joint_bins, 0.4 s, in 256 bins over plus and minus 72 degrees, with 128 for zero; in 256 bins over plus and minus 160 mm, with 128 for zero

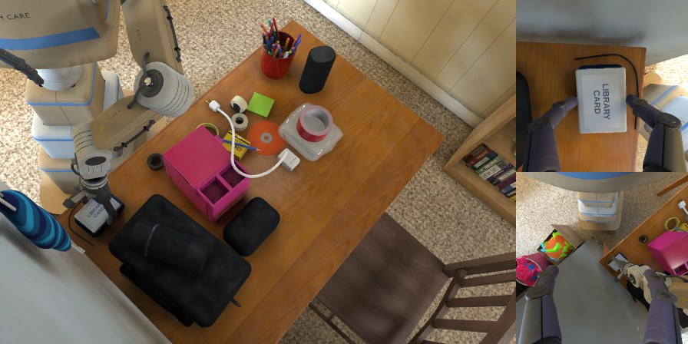R joints 159 -17 -114 78 -48 72 110, 282 36 434, 0 0 -100, 0 100 0, 126, tips 0 -74 146, 0 74 147. L joints 90 20 -121 94 -46 -12 -147, 428 144 43, 21 -17 -96, -64 -77 0, 72, tips 0 44 146, 0 -45 146. Torso joints 508. Camera 795 447 1189, -38 11 -92, 5 99 10

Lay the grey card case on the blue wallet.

128 128 128 128 128 128 128 255 128 128 128 128 128 128 128 128 128 128 128 128 128 176 128 133 128 128 122 128 128
